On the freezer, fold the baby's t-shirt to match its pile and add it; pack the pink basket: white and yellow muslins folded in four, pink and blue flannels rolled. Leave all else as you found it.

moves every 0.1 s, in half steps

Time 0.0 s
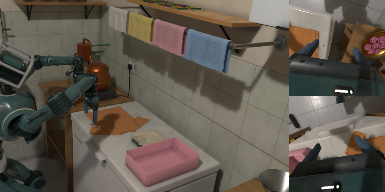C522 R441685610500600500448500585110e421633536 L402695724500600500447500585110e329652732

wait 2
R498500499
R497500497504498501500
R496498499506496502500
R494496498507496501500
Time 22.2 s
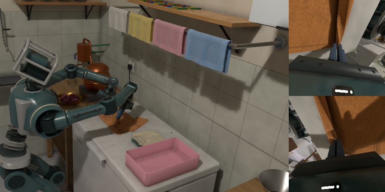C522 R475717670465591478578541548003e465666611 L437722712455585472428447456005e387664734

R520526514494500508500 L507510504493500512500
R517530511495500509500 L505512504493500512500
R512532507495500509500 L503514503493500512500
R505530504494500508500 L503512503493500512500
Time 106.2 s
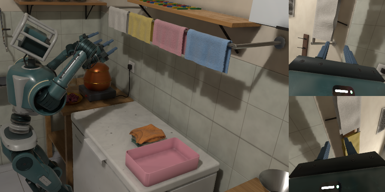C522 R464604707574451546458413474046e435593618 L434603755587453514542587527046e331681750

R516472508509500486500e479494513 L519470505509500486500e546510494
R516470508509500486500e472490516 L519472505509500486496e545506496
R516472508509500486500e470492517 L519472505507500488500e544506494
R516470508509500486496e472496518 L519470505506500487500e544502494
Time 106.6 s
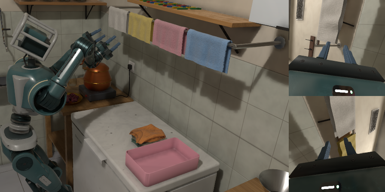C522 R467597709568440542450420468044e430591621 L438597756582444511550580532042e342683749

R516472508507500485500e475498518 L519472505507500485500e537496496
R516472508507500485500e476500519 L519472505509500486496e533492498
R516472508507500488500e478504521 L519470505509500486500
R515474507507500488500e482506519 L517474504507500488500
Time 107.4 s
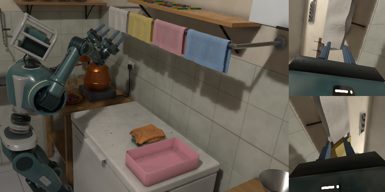C522 R472589711559428537439430462040e423592627 L444588757573432506561570538038e351680749

R505496504 L506496502
R508488506 L512490502
R511486506 L513486500
R512486507 L513486500
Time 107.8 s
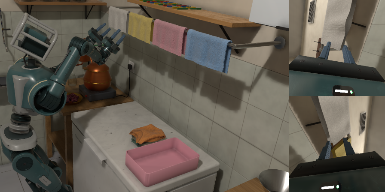C522 R474586712559428537439430462040e423592627 L445586758573432506561570538038e353678749

R511486509499500502500 L514488501
R511486509 L514488501501502498500
R511486506 L512488502
R511486506499500502492 L512488502502500501493
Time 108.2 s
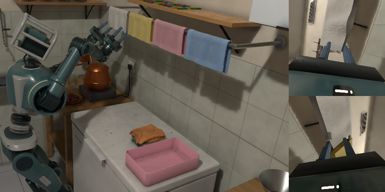C522 R476583714560429537440430463040e424593627 L448583758573432505562569538038e356675750

R505490504 L507492501
R499494502500500500486 L500496500500500500489
L497498500
R498500499500498500494 L498498499500500500493
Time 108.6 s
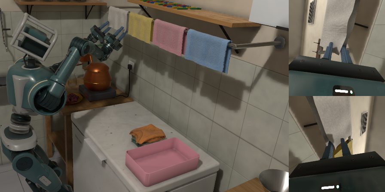C522 R477582714560429537440429463025e424593627 L449582758573432505561569538026e356673750

R498498499 L498498499
R498498499500500500494 L497498497500500500494
R497498500
R497498500500500500495 L498498499500500500495
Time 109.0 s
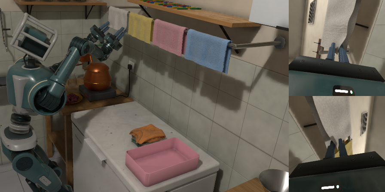C522 R476582714560429538440429463013e424592627 L448582758573432505561569538013e356673750

R498498499
R500498497500500500495 L498498499500500500495
R498498499 L498498499
R498498499 L498498499
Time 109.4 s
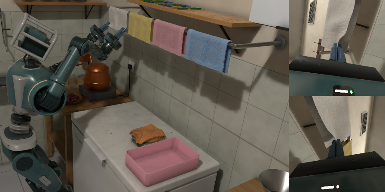C522 R476581714560429538440429463002e424592626 L448581757573432505561569538002e356673750

R498498499
hold
hold
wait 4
R488508493496500507500 L489506494495500506500
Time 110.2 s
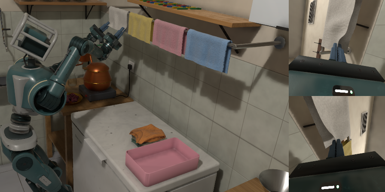C522 R476581714560429538440429463002e424592626 L448581757573432505561569538002e356673750

R477514487493500512500e503482471 L479512488491500514500
R473514483491500514500e504480467 L474512484490500515500
R476516482490502515500 L477514487490500515500
R477518484490502515500 L479516488490500515500
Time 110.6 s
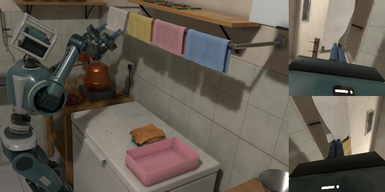C522 R471584710567439542448421468002e423587620 L443584754580441509554578533002e354677749

R476518485492500516500 L478516489492500516500
R479518485492500516500 L479516488492500516500
R480518486490500515500 L480516486490500515500
R482518488490500515500 L482516488490500515500
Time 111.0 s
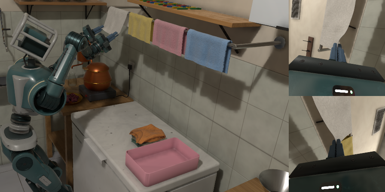C522 R465588707573450546458413473002e421583615 L438588752586451513544586527002e350677750

R482518488490500515500 L482518488490500515500
R480518489490500515500 L480518489490500515500
R480518489492502516500e505494481 L480518489492500516500
R483520489492502516500e515498481 L482520488492500516500
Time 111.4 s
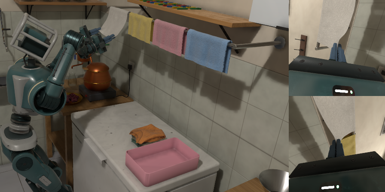C522 R461592705579462549468407480002e421581610 L434592749591463516534592521002e345676752

R483522489490500515500e517498480 L483520489490500515500
R483520489490500515500 L483520489490500515500
R483520489490500515500 L482520488492500516500
R485520490490500515500 L483520489489500517500
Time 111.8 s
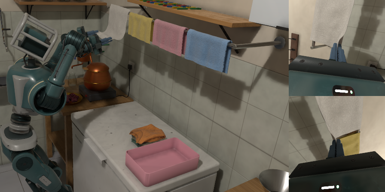C522 R457597702582475551479403487002e423580606 L430596746595475519523596514002e341673753

R485522490492500516500 L485520490489500517500
R486522491490500518500 L485522490492500516500
R485522493490500515500e515504489 L485524490492500516500
R486522491490500515500e522508492 L486522491490500515500
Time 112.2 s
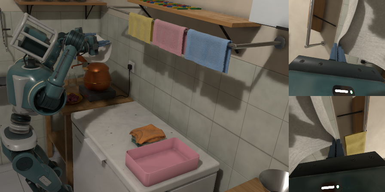C522 R454601700584487552489401493002e424580604 L427600745597486520512599508002e338670754

R489522491490500515500e521506494 L488522493490500515500
R491520492490500515500e515504494 L488522493490500515500
R489520494490500515500e508502494 L488522493489502517500
R491522495490500515500 L489522494490502518500
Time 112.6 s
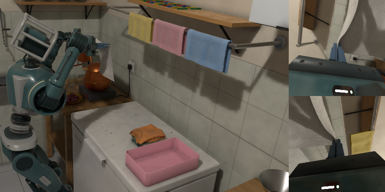C522 R451606698585502553502400501002e428581602 L424606743598501520499600499002e335668755

R492524494490500515500 L492522494492500516500
R494524492492500516500 L492522494490500515500
R494522492492500516500 L494522492490500515500
R495522493490500515500 L494522492490500515500
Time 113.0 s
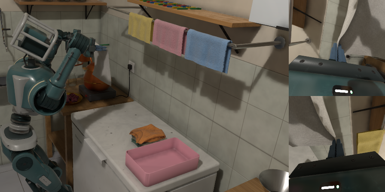C522 R450611697584514552512401507002e429582601 L422610741597512520489599493002e334665756

R495522493490500515500 L494524492492500516500
R496522492490502515500 L494524492492500516500
R495522491490502515500 L496522492490500515500
R495522491490500515500 L496522492489500517500
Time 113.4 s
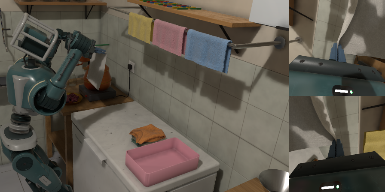C522 R448616695581529550525404515002e431583600 L421616739595526519476596485002e334662756

R496522492492500516500 L496524492489500517500
R498522493489500517500 L498524490492500516500
R496522492490500515500 L498522490492500516500
R498524490490500515500 L496522492490500515500
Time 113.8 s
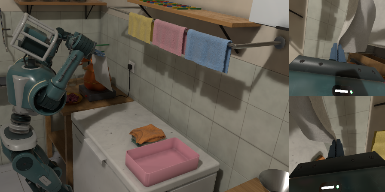C522 R448620694578541548535409521002e434584600 L420620738591538517466592479002e336660756

R499524492490500515500 L496522492490500515500
R498522493490500515500 L499524492490500515500
R498520493492500516500e509504495 L499522492490500515500
R499520492492500516500 L499522492492500516500
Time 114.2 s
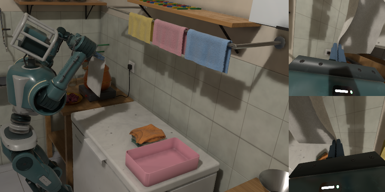C522 R447626692571554545546416528002e437585599 L420626735586550513455585471002e338659756

R500522490490500515500 L499520492492500516500
R500522490489500517500 L499520492489500517500
R499520492490500515500 L499522492489500517500
R499520492490500515500 L499520489490500515500
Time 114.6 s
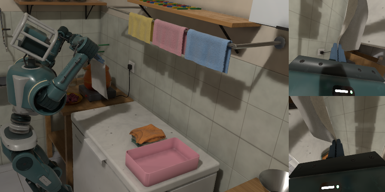C522 R447630690564565540556424534002e440587599 L420630734579561509445576465002e341657756

R500520490490500515500 L500520490490500515500e507490501
R500522490490500515500 L500520490492500516500e500488503
R500522490492500516500 L500520490492500516500e502484501
R502518488492500516500 L500520490490500515500e502490501
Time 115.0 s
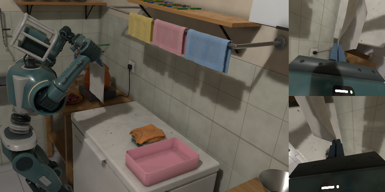C522 R447635687556575535564434539002e443590598 L420635731571570504437566460002e342655757

R502520488490500515500 L502520488490500515500e504492501
R503520490490500515500 L503520490490500515500e508488499
R503520490490500515500 L503520490490500515500e508490499
R503520490490500515500 L503520487490502515500e508490499
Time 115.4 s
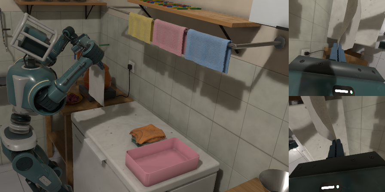C522 R448639685547583530571445544002e446593598 L420639729562578499430556456002e344653757

R502520488490500515500 L503520487490500515500e508490499
R503520487489500517500 L503520490490500515500e508490499
R505518488490500515500 L505518491490500515500e508488499
R502512494495500509500 L502512494e510494498
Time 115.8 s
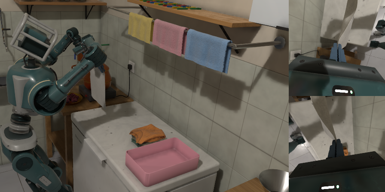C522 R448644682537590523577457547002e449596598 L421644727553584492424544452002e345650756

Le506498499
L498500499
hold
hold
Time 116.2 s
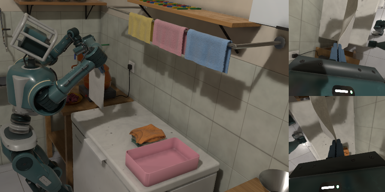C522 R448644682536591523577458548002e450597598 L421644726552585492423543452002e346651756

hold
hold
hold
hold
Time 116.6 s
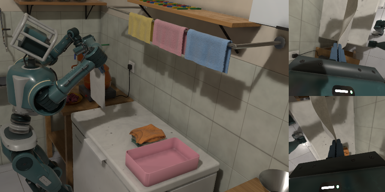C522 R448644682536591523577458548002e450597598 L421644726552585492423543452002e346651756

hold
hold
hold
hold
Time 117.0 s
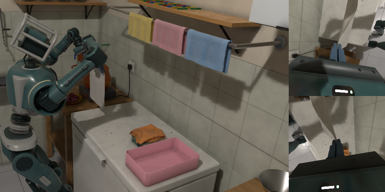C522 R448644682536591523577457548002e450596598 L421644726552585492423543452002e346651756

hold
hold
B500499500
B500495500
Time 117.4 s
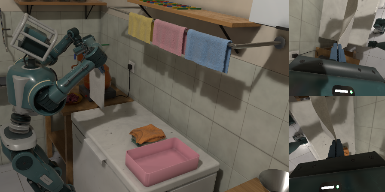C522 R448644682536591523577457548002e450596598 L421644726552585492423543452002e346651756

B500490500
B500485500
B500479500
B500475500
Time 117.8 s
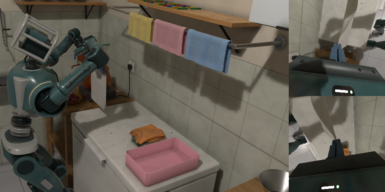C522 R452644677536591523577457548002e453596593 L424644721552585492423543452002e349651751

B500471500
R501500498 B500468499
B500466499
B500465500
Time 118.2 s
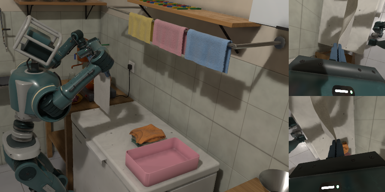C522 R459644665536591523577457547002e460597581 L432644709552585492423543452002e357651739

B500465500
B500465500
B500466500
B500468500
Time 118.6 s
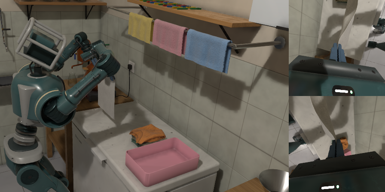C522 R467644652536591523577458547002e469597568 L440644696552585492423543452002e365651726

B500472499
B500475499
B500480500
B500484500
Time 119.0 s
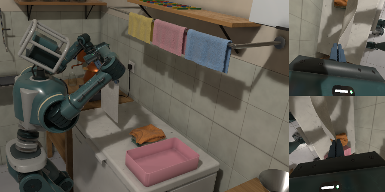C522 R473644643536591523577458547002e474597558 L446644687552585492423543452002e371651717

B500489500
hold
hold
hold
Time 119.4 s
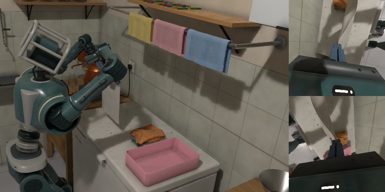C522 R475644640536591523577458547002e476597556 L448644684552585492423543452002e372651714

hold
hold
hold
hold
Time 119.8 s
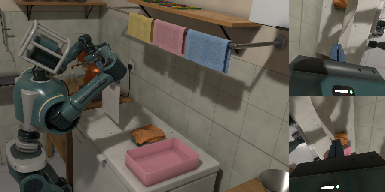C522 R475644640536591523577457547002e476597556 L448644684552585492423543452002e372651714

R485512490497500503500 L484512492497500503500e483496502
R472524480494500508500 L470524483495500509500e468492505
R469528477494500511500 L466528482494500511500e466496503
R472530480494500511500 L469530485493500512500
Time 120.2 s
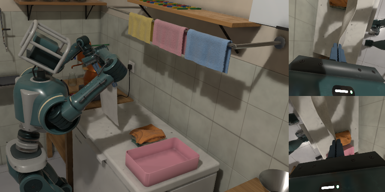C522 R470648637532593520579462548002e477597555 L442648681548587490421538451002e367650715

R477530484494500511500 L476530488493500512500
R482530488491500511500 L480530489494500511500
R485528490491500511500 L484530492494500511500
R488528493494500511500 L487528494494500511500
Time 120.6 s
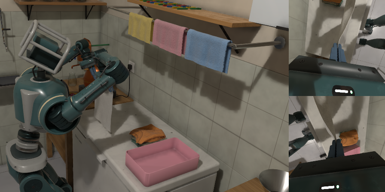C522 R466655634524596515582471550002e478599555 L438655679541590485419529449002e364652715

R492530494494500511500 L491528495494500511500
R497530495494500511500 L495528496494500511500
R502528501494500511500 L502528501494500511500
R506528505495500509500 L506528505494500511500
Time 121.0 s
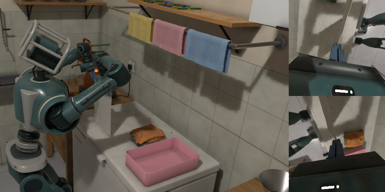C522 R465661633517598511583480551002e481603557 L437661678534592481417520448002e363654715

R512528507494500508500 L512528507495500509500
R518528510494498508500 L517530511495500509500
R521528512495500509500 L520530514495500509500
R524528515495500509500 L524528515494500508500
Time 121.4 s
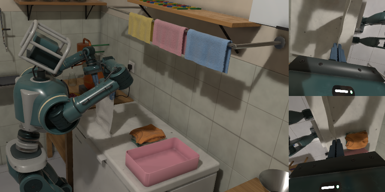C522 R468667635511599507584488552002e484608560 L440667680528593477416512448002e366657715

R524528515495500509500 L524526515494500508500
R524528515494500508500 L524528515495500509500
R523526513495500506500 L524526515496500507500
R521526512496500507500 L523526513496500507500
